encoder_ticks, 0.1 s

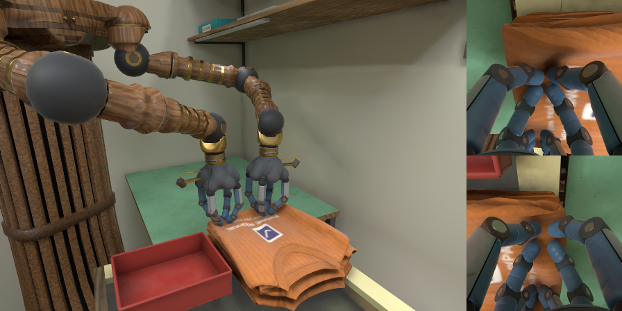R joints 12 83 -110 106 74 -70 -2, 531 115 946, 5 5 -100, -17 98 5, 20, tips 0 -20 179, 20 0 179, 0 20 179, -21 0 179. L joints 51 80 -108 106 79 -74 -113, 624 225 944, -3 -6 -100, 98 17 -4, 16, tips 0 19 178, 14 1 177, 0 -16 178, -16 0 178. Torso joints 451. Base. Camera 970 -569 1377, -48 83 -28, 87 49 -3
2186,2991,797,3254,2887,1248,2030,20,0,-20,179,20,0,179,0,20,179,-21,0,179,2632,2960,821,3257,2942,1207,767,16,0,19,178,14,1,177,0,-16,178,-16,0,178,451,0,0,2048

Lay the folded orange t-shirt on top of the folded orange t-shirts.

2179,2994,794,3258,2889,1253,2041,20,0,-20,179,22,1,180,0,20,179,-21,0,179,2640,2961,818,3264,2942,1205,767,16,0,18,178,16,0,179,0,-17,179,-17,0,179,449,0,0,2048
